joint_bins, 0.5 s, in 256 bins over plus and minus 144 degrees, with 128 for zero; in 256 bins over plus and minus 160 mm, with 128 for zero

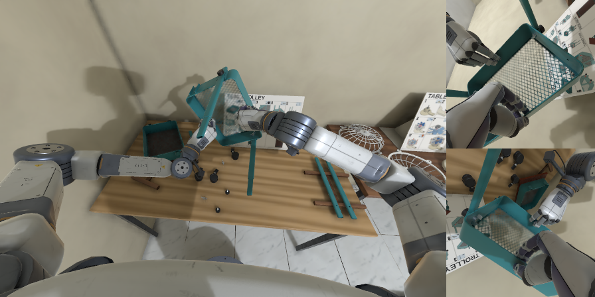R joints 61 40 -62 125 26 -58 -63, 589 -55 366, 100 0 -6, -3 86 -51, 0, tips 16 41 123, 24 53 125, 7 52 125, -10 43 56, -22 41 51. L joints 68 46 -104 114 -56 -63 54, 605 116 278, 98 22 -4, -21 87 -45, 0, tips 15 -37 124, 25 -50 126, 4 -50 123, -10 -43 56, -22 -42 51. Torso joints 690. Base. Head 5 49. Camera 129 6 678, 65 5 -76, 8 -100 0

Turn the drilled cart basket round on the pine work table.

114 135 135 126 123 151 136 0 128 128 128 128 128 128 128 128 128 128 128 128 128 128 128 136 127 126 134 142 129 105 0 127 128 129 128 129 128 128 127 128 128 128 128 128 128 128 128 128 128 128 128 128
